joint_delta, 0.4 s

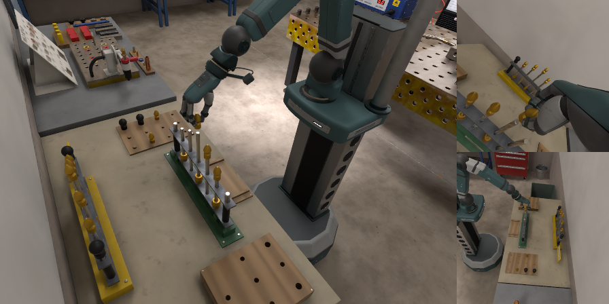R joints 2 6 120 14 -2, 565 -8 324, 5 -3 -100, 100 -1 5, 10, tips 15 34 124, 24 60 125, 6 57 125. Torso joints 628. Base. Camera 881 586 837, -43 -59 -69, -83 55 5

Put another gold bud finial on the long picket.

R500502501497497490t499507498i500497499m500494497 B500500500
